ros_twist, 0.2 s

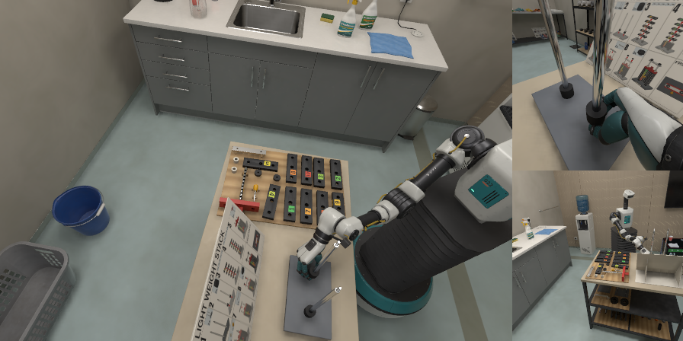R 714 -29 43, 3 54 -84, 100 -4 2, 9, tips 16 33 123, 23 58 125, 6 57 123, -10 43 56, -22 42 51. Base. Camera 1075 124 1048, -28 -53 -80, -92 39 7

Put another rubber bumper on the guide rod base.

twist: {linear: {x: 0.000, y: 0.000, z: 0.000}, angular: {x: 0.00, y: 0.00, z: 0.00}}
gripper: {position: 0.013}
thumb: {thumb_x: 0.000, thumb_y: -0.032, thumb_z: 0.005}
index: {index_x: 0.002, index_y: 0.018, index_z: -0.001}
middle: {middle_x: 0.000, middle_y: 0.018, middle_z: 0.002}
ring: {ring_x: 0.000, ring_y: 0.000, ring_z: 0.000}
little: {little_x: 0.000, little_y: 0.000, little_z: 0.000}
cmd_vel: {linear: {x: 0.000, y: 0.000}, angular: {z: 0.00}}
